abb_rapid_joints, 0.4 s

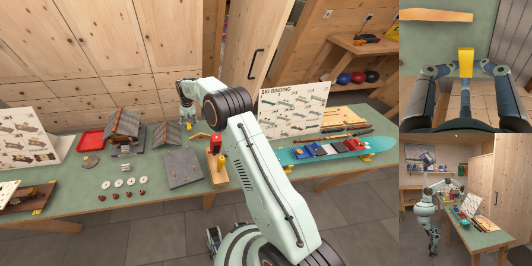R joints -16 53 57 -3 62 -44, 620 178 52, 0 -1 -100, 49 87 -1, 26, tips 0 -20 146, 19 12 146, -19 11 146. Torso joints 283. Base. Head -9 52. Camera 47 199 678, 61 -9 -78, -15 -99 0
MoveAbsJ [-15.8,53.3,57.4,-2.7,62.3,-44.0], vmax, fine, tool0;
g_MoveTo 26.5;
Set_thumb [0.0,-19.9,146.3];
Set_index [19.1,11.6,145.9];
Set_middle [-18.6,10.7,145.8];
Set_torso [283.4];
Set_base [0.0,0.0,0.0];
Set_head [-8.6,51.6];

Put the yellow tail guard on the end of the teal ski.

MoveAbsJ [-12.0,43.4,70.3,-2.2,59.3,-47.9], vmax, fine, tool0;
g_MoveTo 11.3;
Set_thumb [0.0,-8.6,141.1];
Set_index [6.0,2.7,139.0];
Set_middle [-6.6,3.8,139.6];
